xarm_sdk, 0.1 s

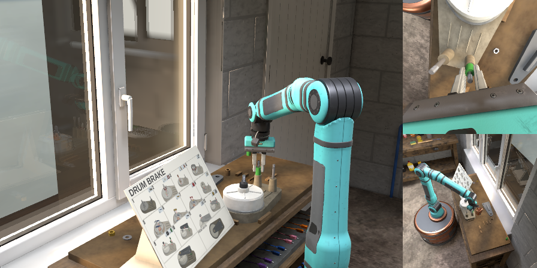R 483 -357 840, 1 0 -100, 86 51 0, 19. Base. Camera -388 1252 1564, 55 -78 -31, -82 -58 1
arm.set_servo_cartesian([482.9, -357.1, 839.7, 179.8, 0.3, 120.6])
arm.set_gripper_position(143)
base.move(0.0, 0.0, 0.0)

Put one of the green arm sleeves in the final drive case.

arm.set_servo_cartesian([483.3, -357.0, 839.4, 180.3, 0.2, 120.7])
arm.set_gripper_position(221)
